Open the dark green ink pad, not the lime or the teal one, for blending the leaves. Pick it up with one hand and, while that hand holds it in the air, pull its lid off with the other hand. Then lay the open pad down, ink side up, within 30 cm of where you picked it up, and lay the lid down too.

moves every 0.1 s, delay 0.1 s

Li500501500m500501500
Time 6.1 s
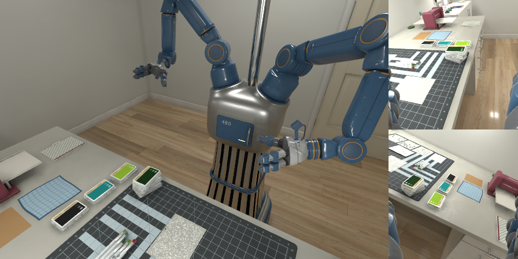C532 R447584493469523408407473524115t500428616i515570617m485570617e478495540 L550601376404519522523508597114t500572616i515429617m485429617e624525399

R501498497501499501500t500505500i500494500m500494500 L499499500499500499500t500495500i500506500m500506500
R501497493504496503500t500511500i500488500m500488500 L497498500498500498500t500488500i500512500m500512500
R502498485507492506500t500508502i500498501m500498501 L493498499497501497500t500488500i500511500m500511500
R503502476510489509500t500511503i500493502m500493502 L490498499496501495500t500490499i500511499m500511499
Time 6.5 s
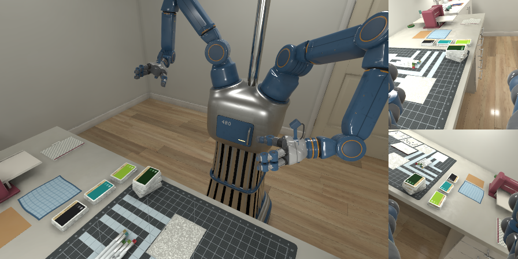C532 R448583489474527407407467517104t500436617i515563618m485563618e480493539 L549601376405522522524510596100t500562617i515440618m485440618e623524399

R504507468513484512500t500501499i500498499m500498499 L486499498494501493500t500496500i500499500m500499500
R505511463515480515500t500500498i500499498m500499498 L483500498493502492500t500494501i500505501m500505501
R505514460514477517500i500500498m500500498 L481501499493502491500t500498500i500503500m500503500
R505515460513476518500t500500499i500501499m500501499 L481501498493502491500t500497499i500503499m500503499
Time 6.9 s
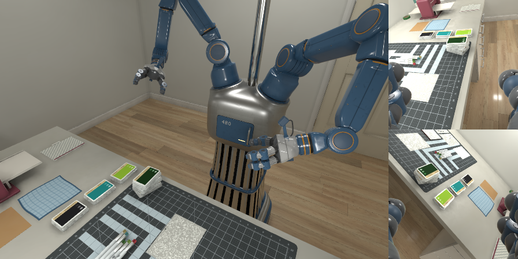C532 R449588473494543410417447481100t500439616i515561618m485561618e479492533 L542601375409535521528517594089t500556617i515445618m485445618e618519400

R505516461511476519500t500510501i500491501m500491501 L481502498493502491500t500498499i500503499m500503499
R505516461510475520500t500501500i500498500m500498500 L482502498492502491500t500492500i500505500m500505500
R505517461509475521500t500506501i500494501m500494501 L482502498492503491500t500483499i500513500m500513500
R505518461509475521500t500497499i500502499m500502499 L482502498493503490500t500501500i500501500m500501500
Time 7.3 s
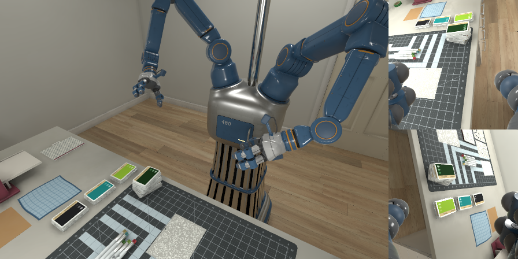C532 R451595455512558419451433445092t500443617i515557618m485557618e472496525 L533602374415549520535523591075t500549616i515450618m485450618e610515401

R505518461508475521500 L482503498493503490500i500497500m500497500
R505518462508475522500 L482502498493503491500
R505520463508476523500 L482503498494504491500
R505521463508476523500 L482503498494504491500
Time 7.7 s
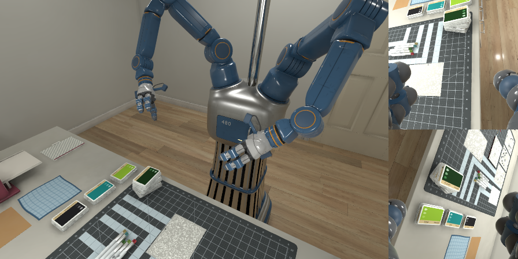C532 R453604438518573434500433426095t500441616i515558617m485558617e467502512 L525603373425563518543527586082t500553616i515448618m485448618e601512403

R505521463509476523500 L481504498493504491500
R505522463510477523500 L482504499493504490500
R505524464511478522500 L483504499494504490500
R505525466512478521500 L482505499494504491500
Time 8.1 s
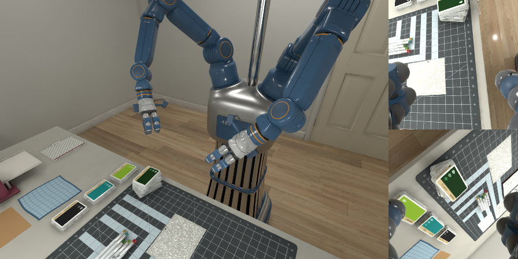C532 R455614421512587452548453426096t500440616i515559617m485559617e469506489 L517605372436575516552528580083t500554616i515448618m485448618e589511405

R505527467513478520500 L482506499494505491500
R504529468514479519500 L483506500495505490500
R502528474515481516500 L485506500495504491500
R501525481513484513500 L487507500496504493500
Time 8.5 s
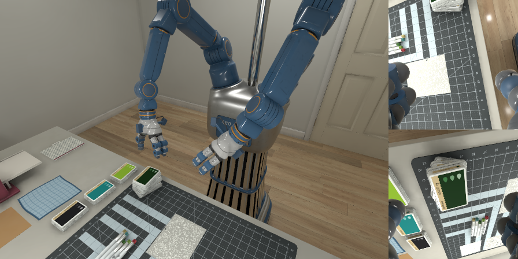C532 R456627407499596474580485441096t500440616i515559617m485559617e484515462 L509608372448584513562527574084t500554616i515448618m485448618e577511408

R501520489510489509500 L491506501497503495500
R500515495507493505500 L495504501498502496500
R500508499504496503500 L499502501
R500503500 L499500501
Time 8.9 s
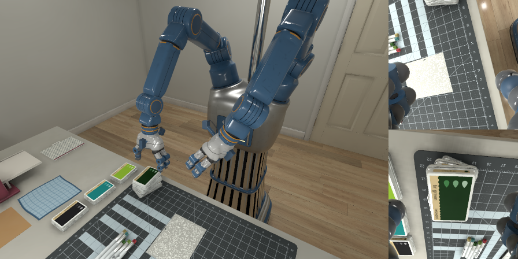C532 R456634403492598484587499452096t500440616i515559617m485559617e491522453 L506610372453588513566525571084t500554616i515448618m485448618e571513409

hold
hold
R500505502
R500512503
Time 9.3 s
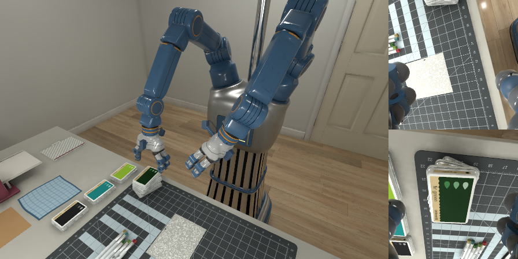C532 R456635403492598484587499451096t500440616i515559617m485559617e491523452 L506610372453588512566525571084t500554616i515448618m485448618e571513409

R500519502
R499522501
R499521501e498517493
R499518501
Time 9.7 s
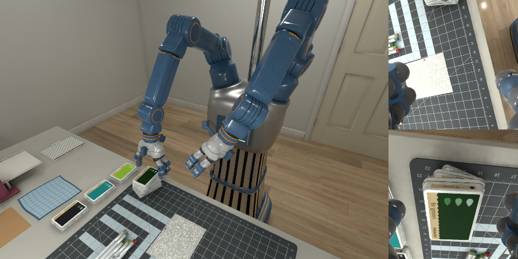C532 R456644404492598485587499451096t500440616i515559617m485559617e489529450 L506610372453588512566525571084t500554616i515448618m485448618e571513409

R500512500
R501507500
R501503500
hold
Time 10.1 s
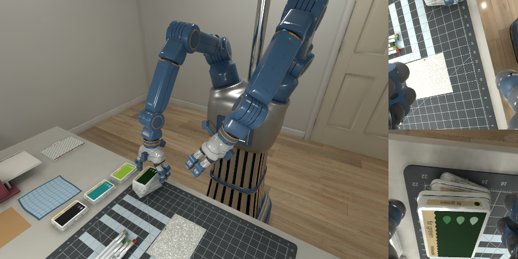C532 R456648404492598484587499451096t500440616i515559617m485559617e489533449 L506610372453588512566525571084t500554616i515448618m485448618e571513409

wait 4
R500499501
hold
hold
hold
R501501500
R501501500500500499500
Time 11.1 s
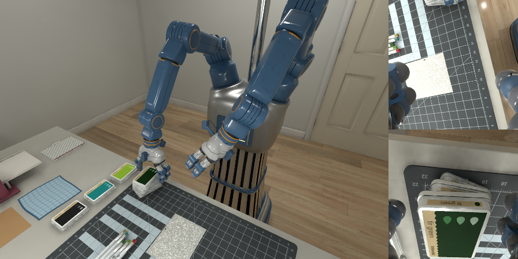C532 R456648404492598484587499451096t500440616i515559617m485559617e489532449 L506610372453588512566525571084t500554616i515448618m485448618e571513409

hold
R500500501
hold
hold
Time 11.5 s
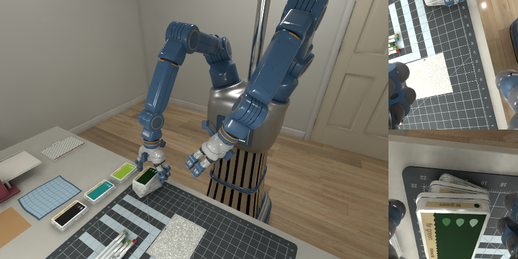C532 R456648404493599484587499451096t500440616i515559617m485559617e488533449 L506610372453588512566525571084t500554616i515448618m485448618e571513409

Rt500503500i500496500m500496500
Rt500508500i500491500m500491500
Rt500512500i500487500m500487500
Rt500512500i500487500m500487500
Rt500512500i500488500m500488500
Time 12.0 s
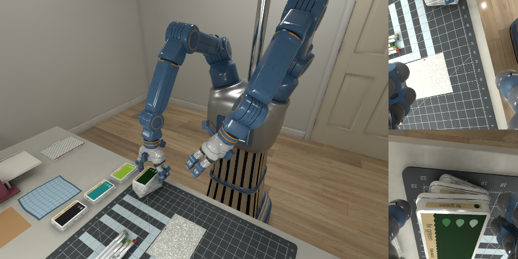C532 R456648404493599484587499451075t500450616i515548617m485548617e488533449 L506610372453588512566525571084t500554616i515448618m485448618e571513409

Rt500503500i500497500m500497500
Rt500508499i500493500m500493500
Rt500516496i500487498m500487498
R500499500t500521494i500482496m500483496
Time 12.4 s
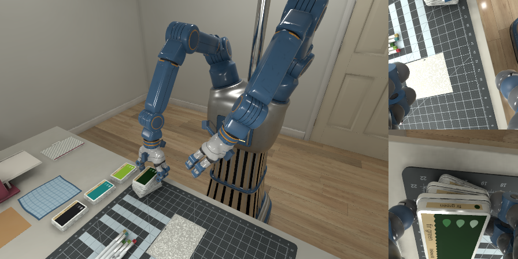C532 R456648404493599484587499451063t500457616i515542617m485542617e488533449 L506610372453588512566525571084t500554616i515448618m485448618e571513409

R500496500t500519495i500484497m500484497
R500492500t500520495i500481496m500481496
R500487500t500518496i500483497m500483497
R501485501500499500500t500517496i499484497m501484497
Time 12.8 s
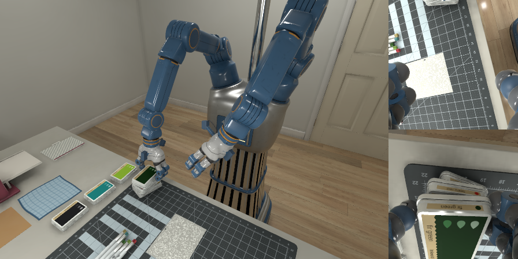C532 R456645404493599484587499451062t500457615i516542617m484542617e489530450 L506610372453588513566525571084t500554616i515448618m485448618e571513409

R501487500500495500500t500516496i499485497m501485497
R501490499500489500500t500515497i499486498m501486498
R501489499499481501500i500487498
R503487497498476501500m501487497
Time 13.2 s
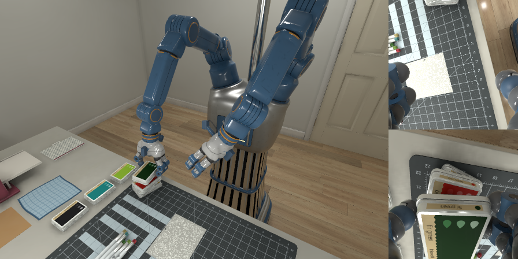C532 R456640403495598483594499467062t500457615i515542617m485542618e487526453 L506610372453588513566525571084t500554616i515448618m485448618e571513409

R506488496498474500500t500514497
R508489494498474500500 L500500501
R508491492497474501500i499487498 L497501502
R509493492497474502500 L494502504
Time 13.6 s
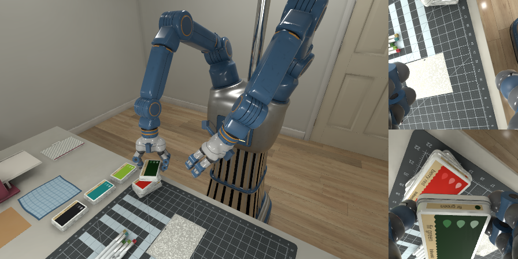C532 R459635400502598479600500507062t500457615i516542617m485542617e481524458 L506611372453588513566525571084t500554616i515448618m485448618e571513409

R510494492496475502500 L489503508499500500500
R511495491496475501500e492502505 L485504511
R511497491496474502500 L480505513
R511498491495474502500 L477506513
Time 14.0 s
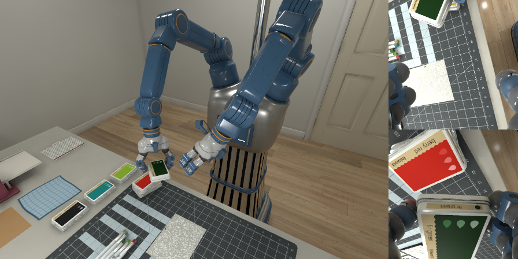C532 R464633396508597475589504545062t500457615i516542617m485542617e478525460 L499612377453588512566526571084t500554616i515448618m485448618e567514411

R511498492494475502500e484508510 L477507515
R511498492494476502500e482510511 L477507515
R510498493495479502500e485510509 L480506513
R508498494496482502500e488509508 L484504510
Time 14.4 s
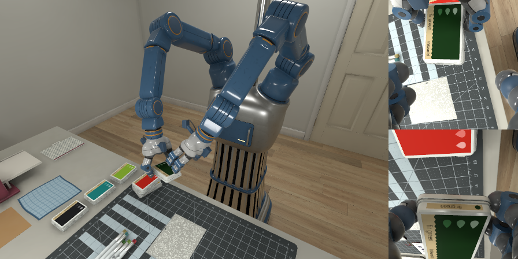C532 R468633393515595472566512574062t500457615i516542617m485542617e471529464 L489616383453588512566526571084t500554616i515448618m485448618e560517413

R506498496496488502500e491507506 L489504507
R504499498497493501500e494504504 L493502505
R502499500499496500500e496503502 L497500503
Re498502501
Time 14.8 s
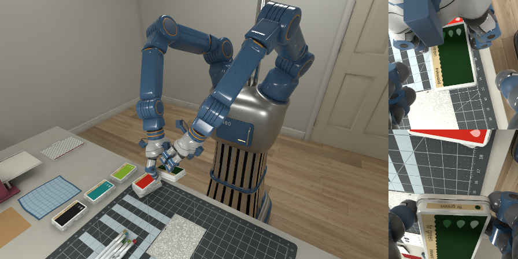C532 R470633391517594470555516582062t500457615i516542617m485542617e468531466 L485617385453588512566526571084t500554616i515448618m485448618e557518414

hold
hold
R500499500
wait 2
L501499501
hold
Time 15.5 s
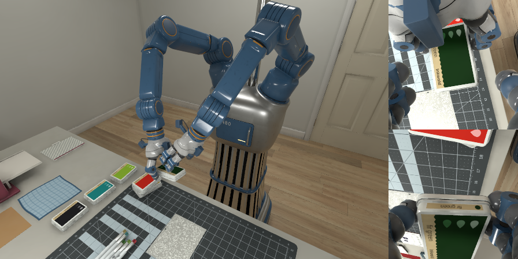C532 R470633391517594470555516582062t500457615i516542617m485542617e468531466 L486617385453588512566526571084t500554616i515448618m485448618e557518414

hold
hold
L498504501t500498500i500501500m500501500
L495509501t500492500i500506500m500506500
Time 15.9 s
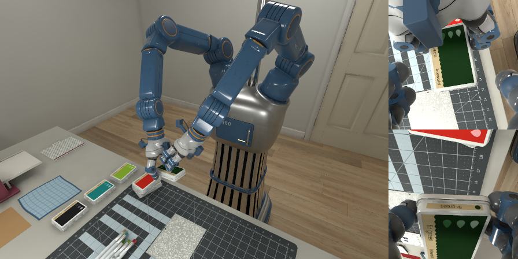C532 R470633391517594470555516582062t500457615i516542617m485542617e468531466 L485617385453588512566526571083t500554616i515448618m485448618e557519414

L492515501500501500500t500498500i500501500m500501500
L491517501t500491500i500507500m500507500
L492517502499501501500t500502500i500499500m500499500
L493514502499501501500i500499500m500499500
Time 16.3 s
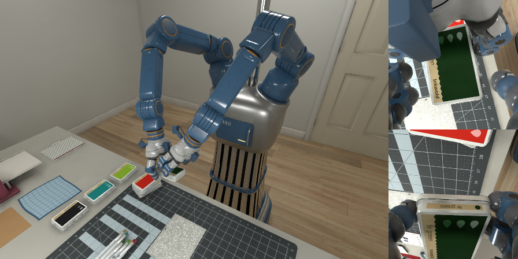C532 R470633391517594470555516582062t500457615i516542617m485542617e468531466 L482625386453588512567526570073t500548616i515452618m485452618e553525413

L495509502t500504500
L497505502
hold
L500500500
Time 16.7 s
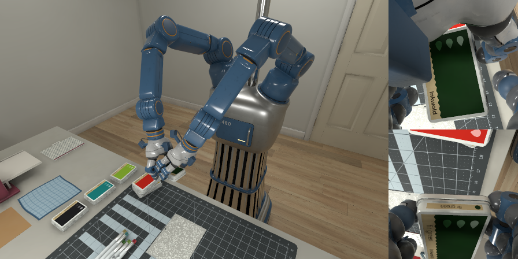C532 R470633391517594470555516582062t500457615i516542617m485542617e468531466 L480627386453587512567527569078t500551616i515450618m485450618e552528413

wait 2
Lt500498500i500502500m500502500
Lt500492500i500508500m500508500
Lt500488500i500511500m500511500
Lt500498500i500501500m500501500
Lt500490498i500508499m500508499
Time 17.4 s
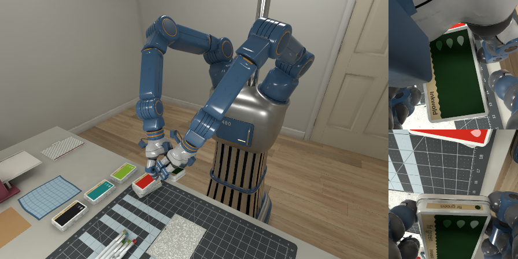C532 R470633391517594470555516582062t500457615i516542617m485542617e468531466 L480628386453587512567527569064t500544616i515457618m485457618e552528413

Lt500496500i500504500m500504500
Lt500496500i500505500m500505500
Lt500493499i500505499m500506499
Lt500485496i500510497m500512497
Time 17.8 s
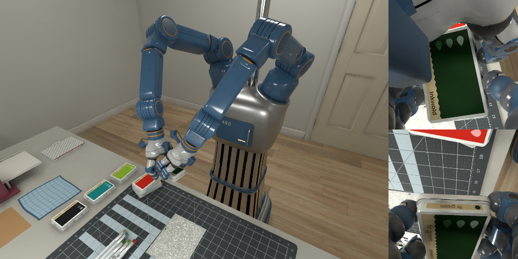C532 R470633391517594470555516582062t500457615i515542617m485542617e468531466 L480628386453587512567527569058t500541616i515461618m485459618e552528413

Lt500482494i500512496m500515496
Lt500486496i500510497m500513497
L500498501t500489497i500505499
L500495501t500494500i500497502m501510499
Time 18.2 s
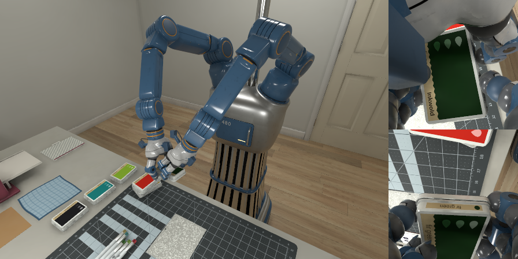C532 R470633391517594471556516582062t500457615i515542617m484541617e468531466 L480628386453587512567527569050t500537615i515471614m484458617e552527413

L500494501t500499501i500493503m502506500
L501493501t500501501i500491503m502504500
L503493501i500493501
L505492499
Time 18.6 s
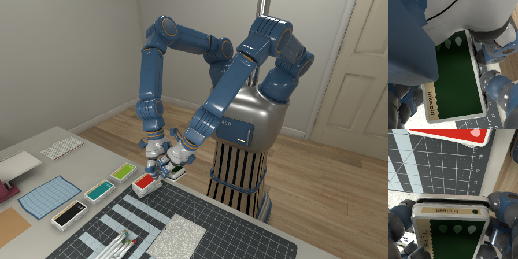C532 R470633391517594471555516582062t500457615i515542617m484541617e468531466 L480625387453587512567527569055t500539616i515465617m484458618e553525413

L511492495t500498499i500499499m501506499
L517491491t500495499i500502500m501508499
L522491487t500492498i500504499m501509498
L526492484t500491498i500505499m501510498
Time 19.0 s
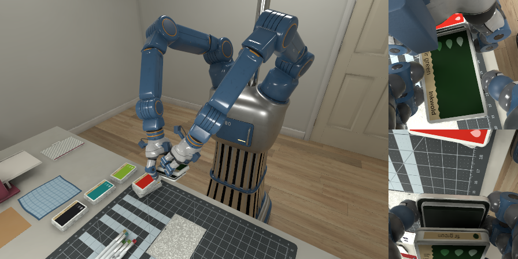C532 R470633391517594470555516582062t500457615i515542617m484541617e468531466 L486621384453587512567527569056t500540616i515463617m485459618e558521411

L528494483e517493493
L527494483t500494499i500502500m501509499e515495493
L523496486t500495499i500499500m501508499e514497494
L517497489t500496499m501507499e511498495
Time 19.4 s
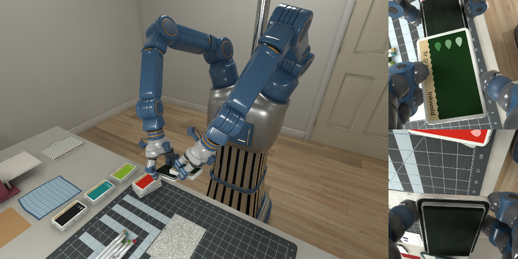C532 R470633391517594470555516582062t500457615i515542617m484541617e468531466 L497619376453587512567527569053t500538616i515467616m484458617e566519408

L509498495t500498500i500497501m501506500e505499498
hold
Lm501506499
Lt500496499m501508499
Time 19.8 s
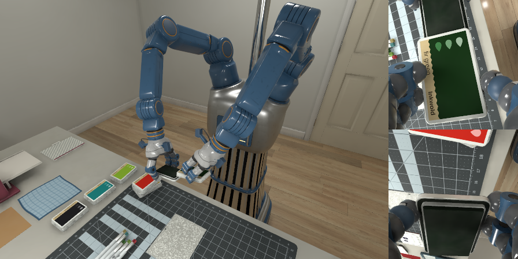C532 R470633391517594470555516582062t500457615i515542617m484541617e468531466 L501618374453587512567527569055t500539616i515465617m484458618e567519408

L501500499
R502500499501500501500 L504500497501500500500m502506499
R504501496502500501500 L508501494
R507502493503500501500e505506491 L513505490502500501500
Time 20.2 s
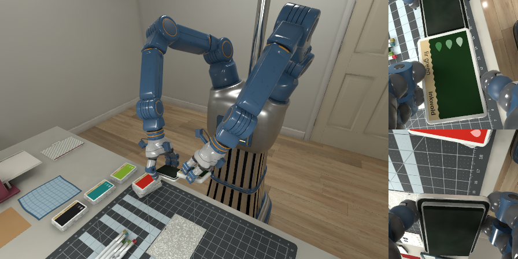C532 R470633391516594471555515582062t500457615i515542617m484541617e469532465 L502618373453587513567526569055t500539616i515464617m485458618e568519407

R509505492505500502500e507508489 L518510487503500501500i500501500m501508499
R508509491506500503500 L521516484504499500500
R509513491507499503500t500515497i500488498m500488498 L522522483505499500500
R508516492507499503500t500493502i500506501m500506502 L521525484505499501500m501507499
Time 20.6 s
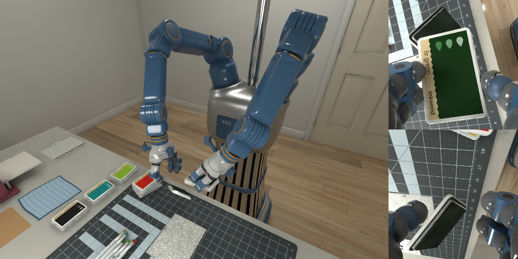C532 R474636387513597479555510583041t500468613i515532616m485532615e474537458 L510624366452586517566523571055t500539616i515465617m485458618e572527401

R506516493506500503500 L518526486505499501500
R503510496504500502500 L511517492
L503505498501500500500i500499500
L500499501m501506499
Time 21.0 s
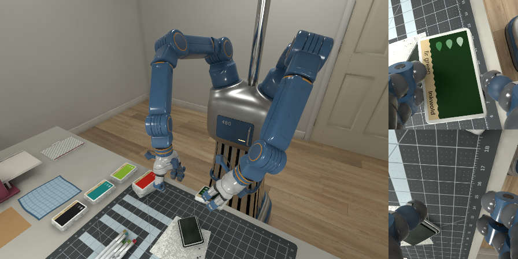C532 R476642384510599487554505584055t500461616i515538617m485538617e478542453 L516633361451585522566519573055t500539616i515465617m485458618e575535397

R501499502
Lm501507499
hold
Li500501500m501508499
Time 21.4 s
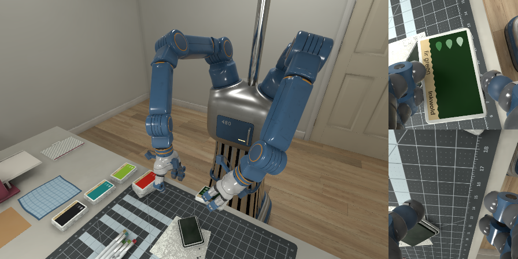C532 R476642384510599487554505584057t500460616i515539617m485539617e478541453 L516633361452585522566519573055t500539616i515465617m485458618e575535397

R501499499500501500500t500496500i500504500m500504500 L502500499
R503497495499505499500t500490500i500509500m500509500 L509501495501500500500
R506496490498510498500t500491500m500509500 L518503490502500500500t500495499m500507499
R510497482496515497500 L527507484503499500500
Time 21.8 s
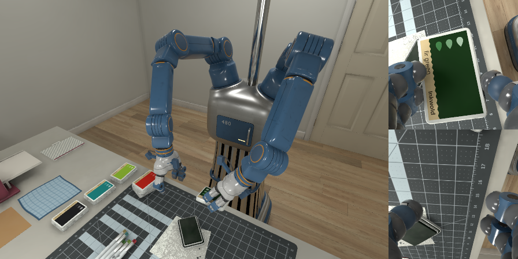C532 R477641383511598485558506581067t500454616i515544617m485544618e479541452 L519633359452585523566518573055t500539616i515465617m485458618e577536396

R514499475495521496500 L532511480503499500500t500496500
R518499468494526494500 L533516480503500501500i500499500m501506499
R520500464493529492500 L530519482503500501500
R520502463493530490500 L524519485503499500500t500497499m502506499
